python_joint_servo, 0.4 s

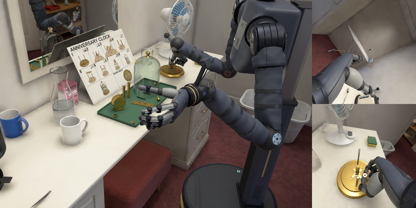R joints -1 8 10 113 -34 -111 119, 383 -442 65, 35 -24 -90, -68 -73 -7, 5, tips 18 32 106, 18 61 108, 6 43 67, -10 41 60, -22 40 55. L joints -10 24 33 130 -20 -52 138, 447 562 379, 97 20 12, 19 -98 10, 96, tips 15 12 123, 21 -106 124, 4 -106 125, -13 -107 122, -28 -104 102. Torso joints 728. Camera 373 1229 762, 5 -86 -51, -99 -9 5
right.servo_j([-0.016, 0.143, 0.172, 1.980, -0.598, -1.937, 2.069])
right.gripper.move(0.005)
right.move_thumb(0.018, 0.032, 0.106)
right.move_index(0.018, 0.061, 0.108)
right.move_middle(0.006, 0.043, 0.067)
right.move_ring(-0.010, 0.041, 0.060)
right.move_little(-0.022, 0.040, 0.055)
left.servo_j([-0.176, 0.426, 0.577, 2.272, -0.351, -0.916, 2.406])
left.gripper.move(0.096)
left.move_thumb(0.015, 0.012, 0.123)
left.move_index(0.021, -0.106, 0.124)
left.move_middle(0.004, -0.106, 0.125)
left.move_ring(-0.013, -0.107, 0.122)
left.move_little(-0.028, -0.104, 0.102)
torso.move(0.728)

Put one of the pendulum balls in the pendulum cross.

right.servo_j([-0.020, 0.139, 0.182, 1.926, -0.591, -1.880, 2.094])
right.gripper.move(0.002)
right.move_thumb(0.018, 0.034, 0.105)
right.move_index(0.019, 0.058, 0.106)
right.move_middle(0.006, 0.044, 0.068)
right.move_ring(-0.011, 0.041, 0.060)
right.move_little(-0.021, 0.040, 0.055)
